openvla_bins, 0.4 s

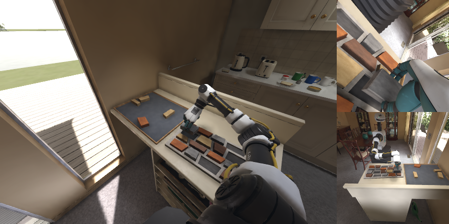R 129 91 699, -19 69 70, -62 47 -63, 52, tips 15 12 125, 24 79 126, 6 79 126, -10 43 56, -22 42 51. Base. Head -38 36. Camera 1463, 2 -79 -61

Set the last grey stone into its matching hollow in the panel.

135 139 135 127 130 123 98 128 128 128 128 128 128 128 128 128 128 128 128 128 128 128 128 128 128 128 128
